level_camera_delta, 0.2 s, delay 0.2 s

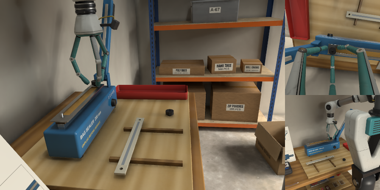R -164 217 703, 0 100 0, -54 0 -84, 38, tips 0 -25 199, 22 13 199, -22 13 199. Base. Camera 349, -2 36 93, 100 6 0

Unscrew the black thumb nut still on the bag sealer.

R500500500500510500498t500502500i499499500m502499500 B500500500
